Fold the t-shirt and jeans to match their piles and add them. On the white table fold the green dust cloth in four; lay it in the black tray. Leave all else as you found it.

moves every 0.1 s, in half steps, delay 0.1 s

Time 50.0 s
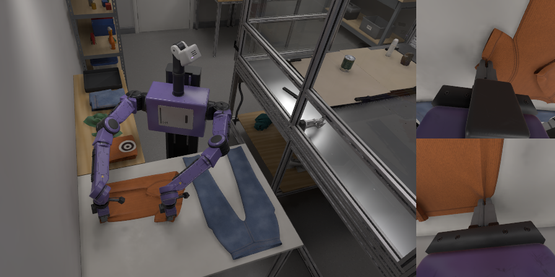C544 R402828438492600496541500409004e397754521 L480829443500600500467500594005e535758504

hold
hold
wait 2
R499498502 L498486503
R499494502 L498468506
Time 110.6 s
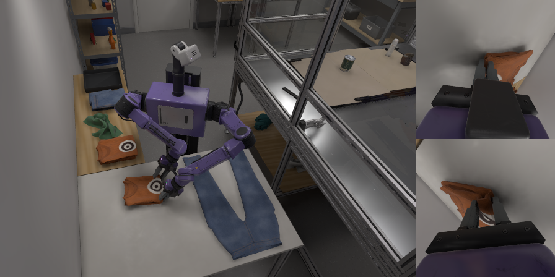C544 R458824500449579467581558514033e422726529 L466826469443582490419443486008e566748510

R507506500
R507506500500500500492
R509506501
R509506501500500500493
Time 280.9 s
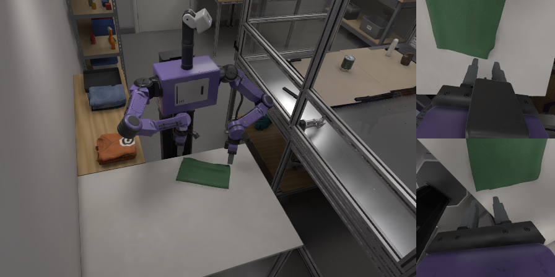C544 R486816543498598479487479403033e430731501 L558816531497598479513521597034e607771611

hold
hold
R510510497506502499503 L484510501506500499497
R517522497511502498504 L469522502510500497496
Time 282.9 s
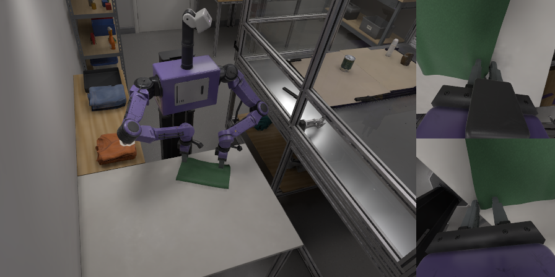C544 R493829541499600495485495401031e429741502 L546829532499600493515507599022e599777601

R498504486 L500502490
R498504486498500499495 L498502489497500500495
R498504486497502500500 L498502489e494508501
R497502490497500500500 L499502492
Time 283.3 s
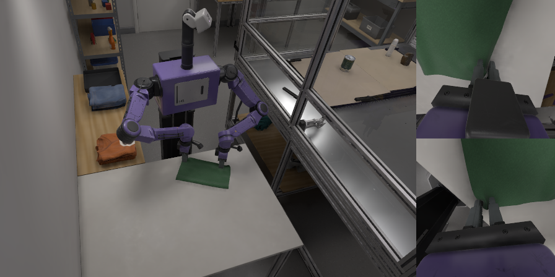C544 R493829540500600494485494401019e428740502 L546829531499600492515508599013e599777601

hold
R497504493497500500500
hold
hold
hold
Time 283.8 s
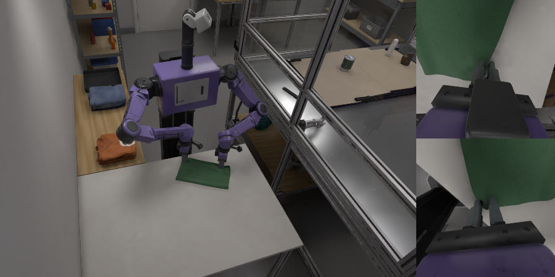C544 R493829539499600493485493401019e428740502 L546829531499600492515508599013e598778601

R497504493497500500494 L498504496497500500497
R499504492494500501490 L499504494494500501492
R498504489 L499504494494500501497
R499504492493500503497 L500504493494500501504
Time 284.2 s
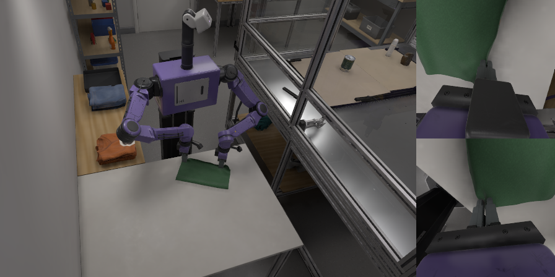C544 R492829539499600492485492401009e428740502 L546829530499599490515510598003e598778601

R497504490493500503500
R499504492492500501495 L500504493494500501500
R497504490492500501500 L499504492494500501495
R497502490492500501500 L500504490492500501500
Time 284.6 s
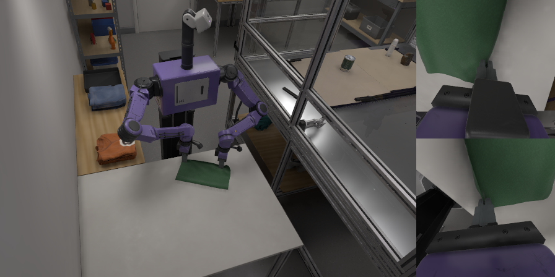C544 R492829538499599487485487402002e430739502 L546829530498599488515513598002e599778602

hold
hold
L499504494
hold
hold
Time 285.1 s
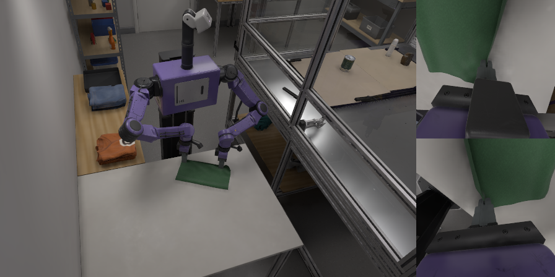C544 R492829537498599485485485402002e431739501 L546829529498599485515515598002e599778603

R501500496 L499502494
R499492492 L499492492
R499480487 L498480486
R499464484 L499464484e499492484
R497456483e477476501 L497456483e498490479
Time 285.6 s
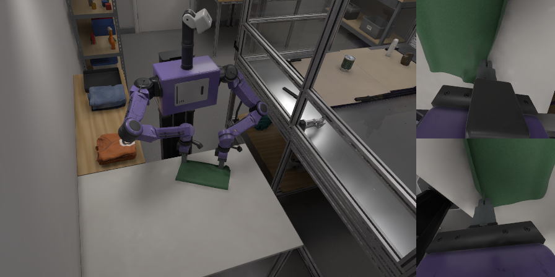C544 R492827535498599484486484402002e430737501 L545827528498599485515516598002e599777601

R496456485e476478502 L496456485e498490479
R497462488 L496462485e500490480
R498476489 L498476489
L501488496
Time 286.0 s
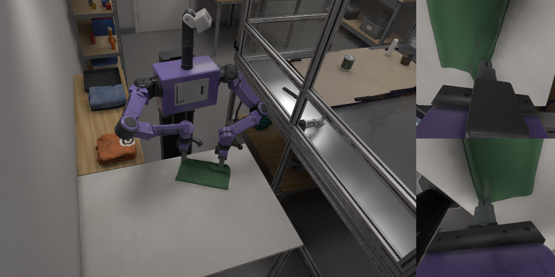C544 R491820533498599484485484402002e426733502 L545820525498599484515516598002e599776598

hold
hold
hold
hold
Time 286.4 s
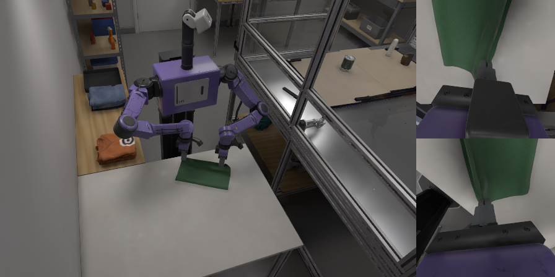C544 R492819532498599484486484402002e426733502 L545819525498599484515516598002e599776598

hold
hold
R497486483 L497486480
R494470464 L494470461
R493458445 L490456446
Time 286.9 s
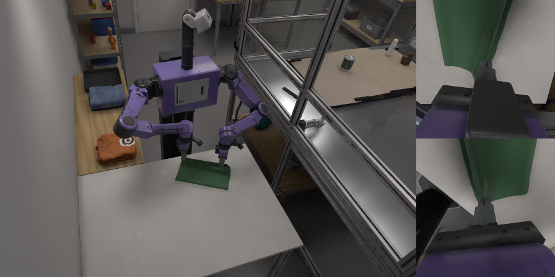C544 R491817530498599484486484402002e424731502 L545817522497599485514516598002e598775595

R489458440 L491454441e479484448
R491460441 L491456441e476484448
R492460443 L492456443e475484450
R493460441 L492456443e475478450
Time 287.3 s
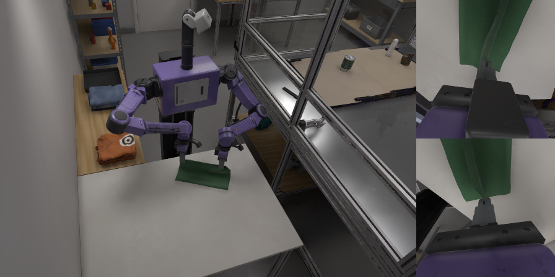C544 R490810520498599485486484402002e416726504 L543810512498599485515515598002e595772586

R492460440 L492456443e475476450
R491460441 L491456441e474472451
R491462441 L491458441e472472453
R491468441 L491462441e468476455
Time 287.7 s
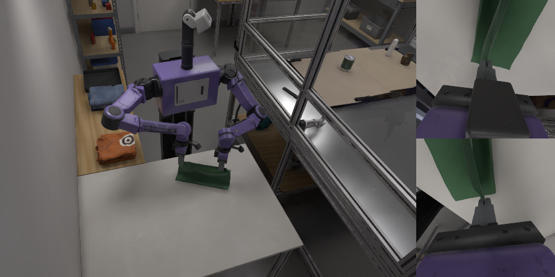C544 R488803510498599485486484402002e411723506 L542803502498599485515515598002e590767578

R492476443 L492472443
R491486444 L491484444
R493494445 L493492445
R491502447 L491498447
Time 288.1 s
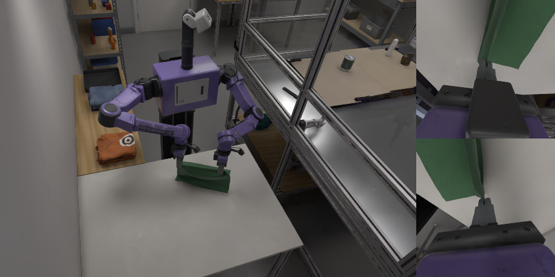C544 R487800501498599485486484402002e408721507 L540799493498599485515515598002e585764571

R491504447 L493500448e462490470
R492508450 L492502450e461490472
R493512455 L493504455e463492476
R497516480 L497506480e484498491
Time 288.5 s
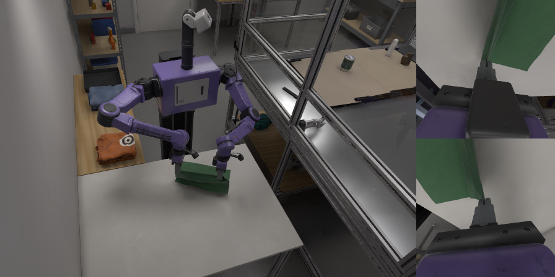C544 R486802492498599485485484402002e407722507 L539799484497599485515515598002e578761566

R500516510 L502510511e506512509
R507516537 L506516539
R509516553 L509520556
R511520560 L510524561
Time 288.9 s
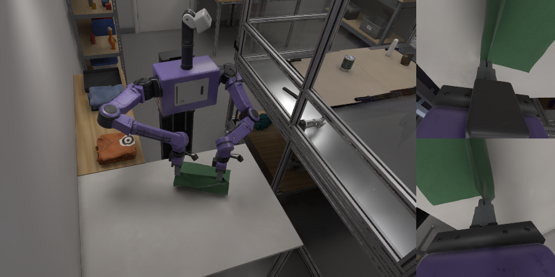C544 R486804496498599484486484402002e408723507 L540802488498599484515516598002e581764569

R508520560 L510524561e538524540
R509520553 L507522555e532522538
R506516546 L506516546e524520532
R503510530 L503510530
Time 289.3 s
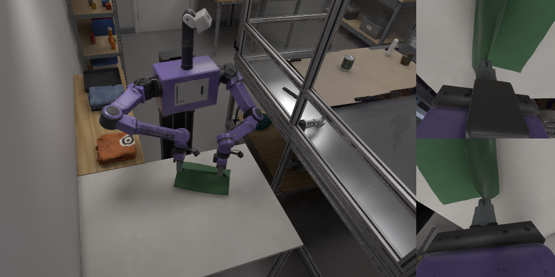C544 R488808505498599484486484402002e410724506 L541805497498599484515516598002e587768575

hold
hold
L500500500
hold
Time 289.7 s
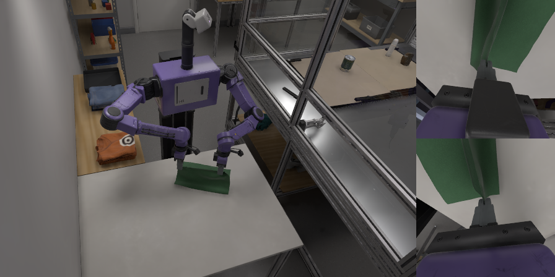C544 R488808507498599484485484402002e411725506 L541806499498599485515516598002e588769576

hold
hold
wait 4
R503504510 L502506511
R503510520497500500500 L504512522497500500500
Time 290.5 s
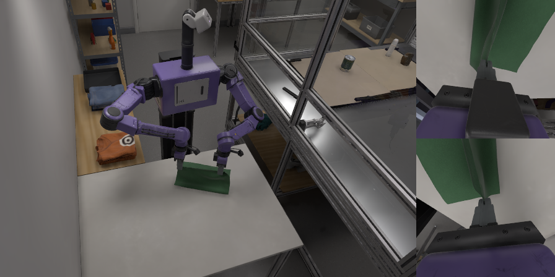C544 R488808507498599484486484402002e411725505 L541806499498599485515516598002e588769577

R505516531 L505520534
R505520538494500501500 L506524539494500501500
R506522539494500501500 L507528545
R505524541494500501500 L506528546494500501500e523522546
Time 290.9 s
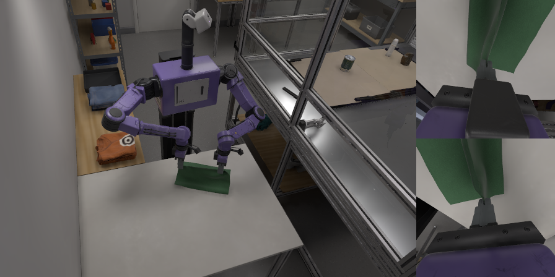C544 R488811511498598482486482403002e414726504 L542809505497598482514518597002e592771582

R506520536 L507524542e518522543
R504516532497500500500 L504520535496500502500
R502510521497500500500 L504512522
hold
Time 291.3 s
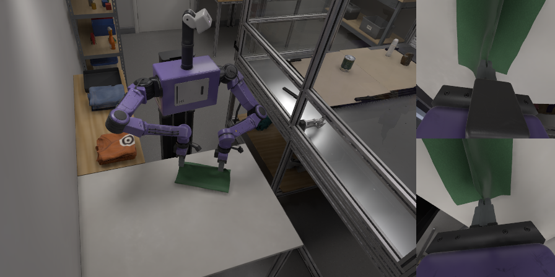C544 R489814517497598480486480403002e418727503 L543813511497598480514520597002e595774589

R500502503
hold
hold
hold
R501510508 L501510508494500501500
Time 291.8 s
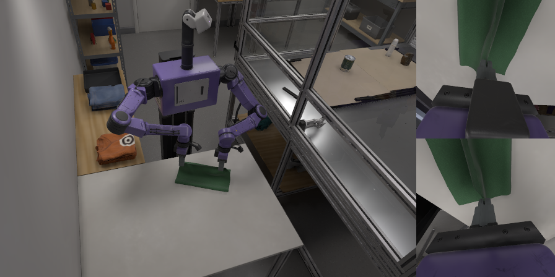C544 R489815518497598479486479403002e419727503 L543814512496598480514521597002e595774589

R502520514497500500500 L501520516490500500500
R502528521 L504530522484500501500
R504526522494500501500 L505530524484500501500
R504526522 L504530525483500503500
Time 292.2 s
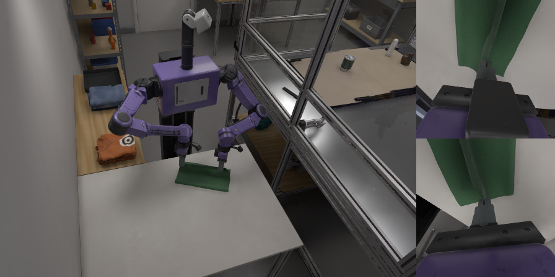C544 R490818520497598479486478403002e421729502 L543816514496597475514525596002e596776593

R505524521494500501500 L502528524483500503500e511516553
R503526520 L502526521486500502500e508516550
R503524520496500499500 L503524520486500502500
R502522518496500499500 L503524520489500502500
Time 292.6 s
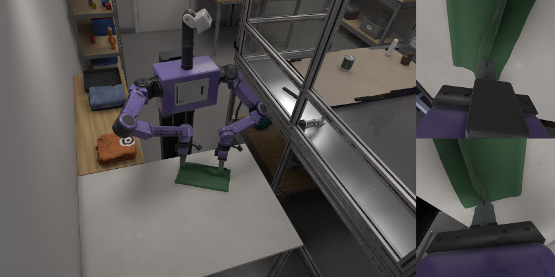C544 R490822524496597476486476404002e426731502 L544821518495594466514534593002e599778602

R503522517 L503524520489500502500
R501520516496500502500 L503524520489500502500
R502520514 L503522520489500502500
R502512511497500500500 L501514513
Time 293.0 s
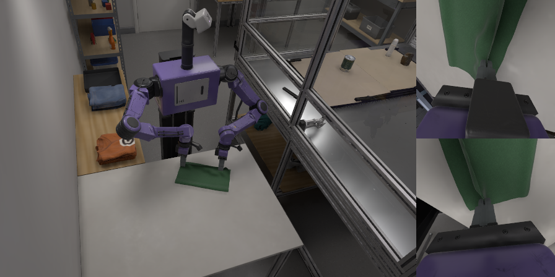C544 R491826527496596474486473405002e431735501 L544826522494591459513541590002e601779610

hold
hold
L500500500
hold
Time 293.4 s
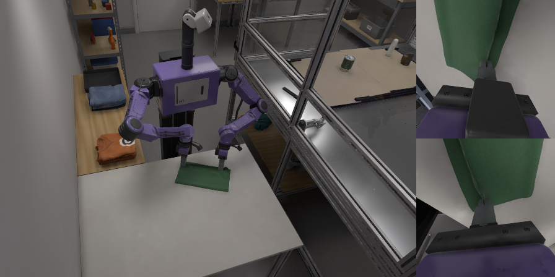C544 R491827528496596473486472405002e432735501 L544827523493590457513543589002e601779612

R499500502500500500511 L502500501498500499511
R501498506 L503496507
R501496513500500500522 L501492513500500500524
R503492517 L503490517
